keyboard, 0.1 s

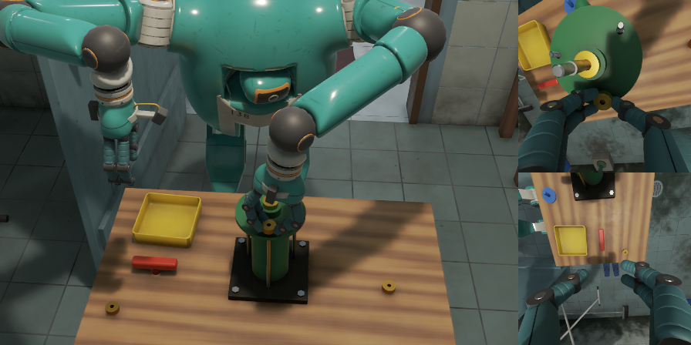R -235 745 838, 0 100 0, -9 -1 -100, 46, tips 0 -32 146, 12 31 147, -12 31 147. L 15 847 789, -14 99 7, 89 15 -42, 14, tips 0 16 144, 12 -16 146, -12 -15 145. Base. Camera 1049, 0 67 74, 100 1 0

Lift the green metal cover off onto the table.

L> x14
